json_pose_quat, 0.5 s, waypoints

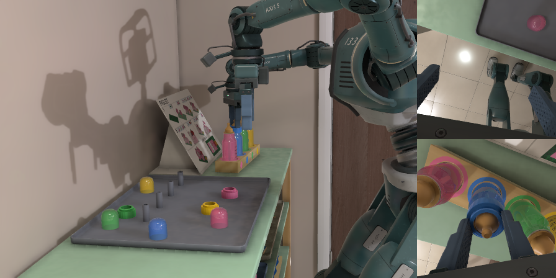R 454 -518 157, 1 0 -100, 45 -89 0, 37. L 366 274 293, 0 0 -100, 0 -100 0, 110. Base. Camera 309 1414 468, 12 -97 -19, -99 -12 -3
{"right": {"position": [0.454, -0.518, 0.157], "rotation": [0.001, 0.973, 0.232, 0.003], "gripper": 0.037}, "left": {"position": [0.366, 0.274, 0.293], "rotation": [0.000, 1.000, 0.001, 0.001], "gripper": 0.110}, "base": [0.000, 0.000, 0.000]}

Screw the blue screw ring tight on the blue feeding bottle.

{"right": {"position": [0.454, -0.518, 0.161], "rotation": [0.005, 0.750, 0.661, 0.002], "gripper": 0.052}, "left": {"position": [0.367, 0.273, 0.294], "rotation": [0.000, 1.000, 0.001, 0.000]}}
